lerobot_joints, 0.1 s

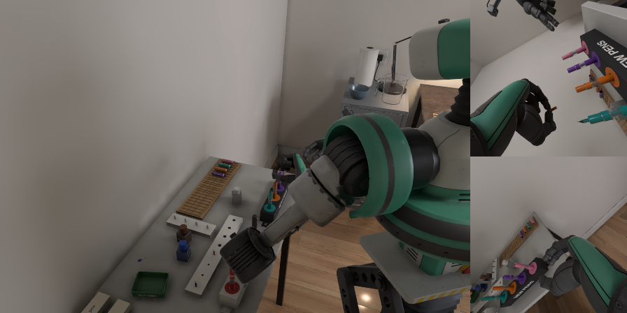R joints 65 15 -79 36 140 -52 4, 584 25 104, -45 84 -30, 86 32 -40, 27, tips 15 26 124, 24 68 125, 6 67 125, -10 40 66, -22 39 60. L joints 7 46 -50 126 -59 -73 14, 446 226 176, 62 77 -17, -78 60 -17, 0, tips 17 -37 106, 19 -54 107, 7 -45 64, -10 -42 58, -21 -41 52. Torso joints 294. Base. Camera -469 573 840, 82 -20 -54, -24 -97 0
{"right_j1.pos": 64.9, "right_j2.pos": 14.7, "right_j3.pos": -78.9, "right_j4.pos": 36.0, "right_j5.pos": 139.9, "right_j6.pos": -52.2, "right_j7.pos": 3.5, "right_grip.pos": 28, "right_thumb_x.pos": 14.7, "right_thumb_y.pos": 25.8, "right_thumb_z.pos": 124.0, "right_index_x.pos": 23.8, "right_index_y.pos": 67.8, "right_index_z.pos": 125.1, "right_middle_x.pos": 6.0, "right_middle_y.pos": 67.2, "right_middle_z.pos": 125.3, "right_ring_x.pos": -9.6, "right_ring_y.pos": 40.0, "right_ring_z.pos": 66.3, "right_little_x.pos": -21.6, "right_little_y.pos": 39.3, "right_little_z.pos": 59.5, "left_j1.pos": 6.7, "left_j2.pos": 45.9, "left_j3.pos": -50.2, "left_j4.pos": 125.9, "left_j5.pos": -59.1, "left_j6.pos": -73.2, "left_j7.pos": 14.1, "left_grip.pos": 0, "left_thumb_x.pos": 17.3, "left_thumb_y.pos": -36.9, "left_thumb_z.pos": 105.8, "left_index_x.pos": 18.9, "left_index_y.pos": -53.6, "left_index_z.pos": 107.2, "left_middle_x.pos": 6.7, "left_middle_y.pos": -44.6, "left_middle_z.pos": 63.9, "left_ring_x.pos": -10.4, "left_ring_y.pos": -41.8, "left_ring_z.pos": 57.6, "left_little_x.pos": -21.4, "left_little_y.pos": -41.0, "left_little_z.pos": 52.1, "t1.pos": 294.1, "forward.pos": 0.0, "left.pos": 0.0, "turn_left.pos": 0.0}

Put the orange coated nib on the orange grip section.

{"right_j1.pos": 64.9, "right_j2.pos": 14.7, "right_j3.pos": -78.9, "right_j4.pos": 36.0, "right_j5.pos": 139.9, "right_j6.pos": -52.2, "right_j7.pos": 3.5, "right_grip.pos": 28, "right_thumb_x.pos": 14.7, "right_thumb_y.pos": 25.0, "right_thumb_z.pos": 123.8, "right_index_x.pos": 23.8, "right_index_y.pos": 68.2, "right_index_z.pos": 125.0, "right_middle_x.pos": 5.9, "right_middle_y.pos": 67.1, "right_middle_z.pos": 125.4, "right_ring_x.pos": -9.6, "right_ring_y.pos": 40.0, "right_ring_z.pos": 66.0, "right_little_x.pos": -21.5, "right_little_y.pos": 39.5, "right_little_z.pos": 59.3, "left_j1.pos": 8.3, "left_j2.pos": 48.5, "left_j3.pos": -53.4, "left_j4.pos": 121.7, "left_j5.pos": -62.4, "left_j6.pos": -65.7, "left_j7.pos": 12.9, "left_grip.pos": 0, "left_thumb_x.pos": 17.5, "left_thumb_y.pos": -40.4, "left_thumb_z.pos": 103.8, "left_index_x.pos": 18.9, "left_index_y.pos": -51.1, "left_index_z.pos": 106.0, "left_middle_x.pos": 6.7, "left_middle_y.pos": -44.7, "left_middle_z.pos": 64.0, "left_ring_x.pos": -10.6, "left_ring_y.pos": -42.1, "left_ring_z.pos": 57.2, "left_little_x.pos": -20.8, "left_little_y.pos": -41.0, "left_little_z.pos": 52.0, "t1.pos": 294.1, "forward.pos": -0.1, "left.pos": 0.1, "turn_left.pos": 0.0}
